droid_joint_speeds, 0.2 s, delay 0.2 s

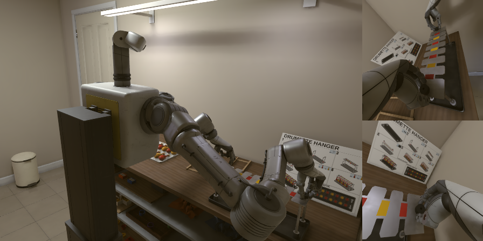R joints -21 65 15 122 42 -70 46, 445 -610 177, -1 1 -100, 90 -43 -2, 20, tips 16 32 134, 25 70 135, 7 67 134, -11 45 61. L joints 81 13 -91 112 38 -64 75, 445 -236 178, -1 1 -100, -59 81 1, 34, tips 14 -26 134, 25 -76 135, 7 -76 135, -11 -43 71. Torso joints 874. Base. Camera -482 -765 691, 73 63 -27, 66 -75 2

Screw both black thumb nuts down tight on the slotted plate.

[0.05, -0.02, -0.02, 0.01, -0.03, -0.14, 0.15, 0.78, -0.001, -0.007, 0.001, 0.001, 0.005, 0.001, -0.003, 0.006, 0.000, 0.000, 0.000, 0.000, -0.01, -0.02, 0.02, 0.01, -0.01, -0.11, 0.10, 0.80, 0.003, -0.016, 0.000, 0.000, 0.001, 0.000, 0.000, 0.016, 0.000, 0.000, 0.000, 0.000, 0.000, 0.000, 0.000, 0.00]
